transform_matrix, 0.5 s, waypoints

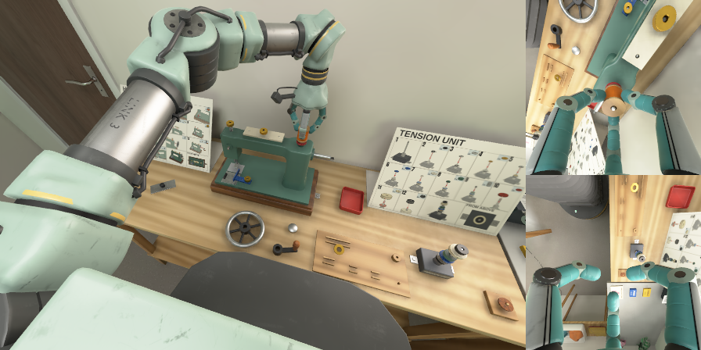R 305 -350 396, 0 0 -100, 86 -51 0, 40, tips 0 -28 133, 24 14 133, -24 14 133. L 603 37 303, -2 0 -100, 50 87 -1, 27, tips 0 22 146, 18 -10 146, -19 -10 146. Base. Head 16 51. Camera 100 18 695, 61 17 -77, 27 -96 0
right matrix: 0.510 0.860 0.001 0.305 0.860 -0.510 -0.002 -0.350 -0.001 0.002 -1.000 0.396; gripper: 0.040; thumb: 0.000 -0.028 0.133; index: 0.024 0.014 0.133; middle: -0.024 0.014 0.133
left matrix: -0.865 0.501 -0.022 0.603 0.501 0.865 0.004 0.037 0.021 -0.008 -1.000 0.303; gripper: 0.027; thumb: 0.000 0.022 0.146; index: 0.018 -0.010 0.146; middle: -0.019 -0.010 0.146
base: 0.000 0.000 0.000
head: 0.276 0.883

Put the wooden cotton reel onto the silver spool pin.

right matrix: 0.510 0.860 0.002 0.304 0.860 -0.510 -0.003 -0.350 -0.002 0.003 -1.000 0.396; index: 0.024 0.013 0.132; middle: -0.025 0.014 0.132
left matrix: -0.865 0.501 -0.020 0.603 0.501 0.865 0.004 0.037 0.020 -0.007 -1.000 0.295; gripper: 0.013; thumb: 0.000 0.013 0.142; index: 0.008 -0.004 0.141; middle: -0.009 -0.005 0.141
